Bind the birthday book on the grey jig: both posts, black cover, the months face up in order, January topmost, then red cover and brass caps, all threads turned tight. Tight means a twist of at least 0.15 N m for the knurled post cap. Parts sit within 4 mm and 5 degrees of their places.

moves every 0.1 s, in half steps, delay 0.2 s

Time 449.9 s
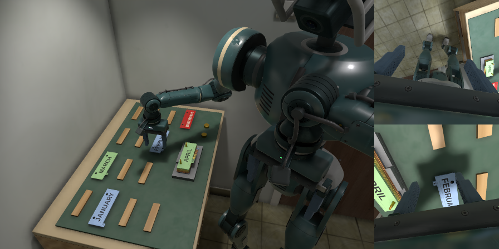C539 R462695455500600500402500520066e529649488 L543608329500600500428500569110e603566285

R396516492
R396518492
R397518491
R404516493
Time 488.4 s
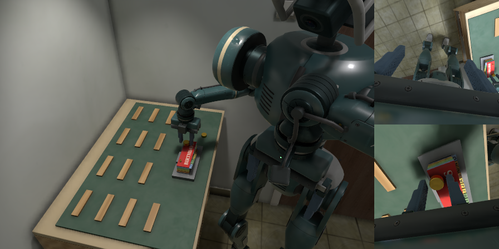C539 R496695459500600500597500478035e567639488 L543608329500600500428500570110e603566285

R500500500500386500500e501502497
R500500500500386500500e503502497
R500500500500386500500e501502497
R500500500500388500500e500502500
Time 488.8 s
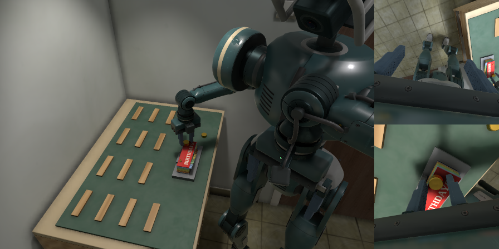C539 R496695459500600500582500558035e565636492 L543608329500600500428500569110e603566285

R500500500500388500500e496496508
R500500500500386500500e496494508
R500500500500386500500e499496503
R500500500500388500500e500500500
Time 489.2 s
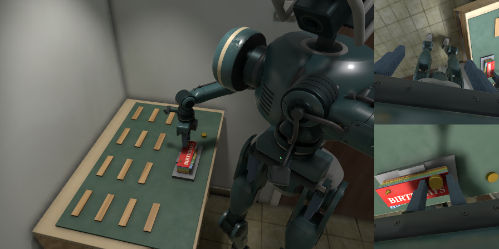C539 R496695459500600500512500599035e564636492 L543608329500600500428500569110e603566285

R500500500500386500500e502502499
R500500500500386500500e501502497
R500500500500386500500e501502497
R500500500500388500500e499500498
